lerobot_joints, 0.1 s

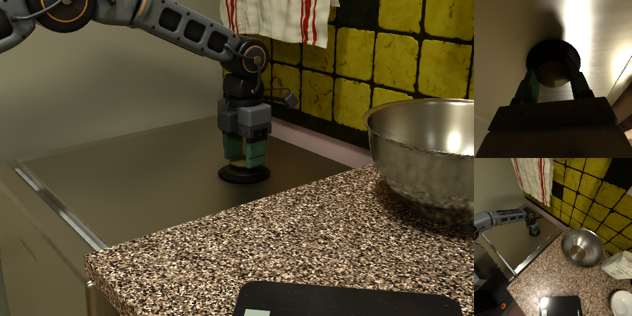R joints 8 62 55 0 63 -8, 663 -80 38, 0 0 -100, 0 -100 0, 54. Torso joints 517. Camera 13 -879 417, 58 74 -35, 78 -62 -2
{"j1.pos": 7.6, "j2.pos": 61.9, "j3.pos": 55.2, "j4.pos": 0.2, "j5.pos": 63.1, "j6.pos": -7.8, "grip.pos": 57, "t1.pos": 516.9}

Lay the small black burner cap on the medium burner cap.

{"j1.pos": 7.6, "j2.pos": 62.4, "j3.pos": 55.4, "j4.pos": 0.2, "j5.pos": 62.4, "j6.pos": -7.7, "grip.pos": 47, "t1.pos": 517.0}
